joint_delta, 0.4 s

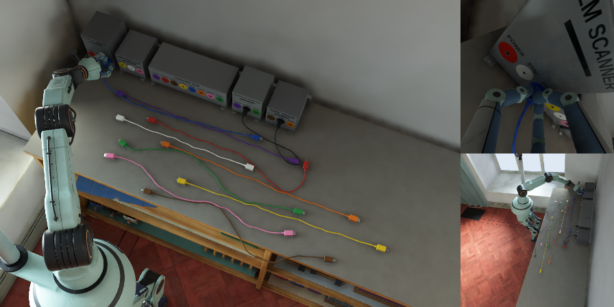R joints -33 66 58 88 -34 -6, 735 334 877, 83 -10 -55, 16 -90 40, 7, tips 0 -16 144, -1 1 137, -14 11 145. Torso joints 286. Base. Camera -202 -557 2512, 41 15 -90, 36 -93 0

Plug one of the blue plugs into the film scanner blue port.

R490452563486486528499t500500499i501501500m501499499
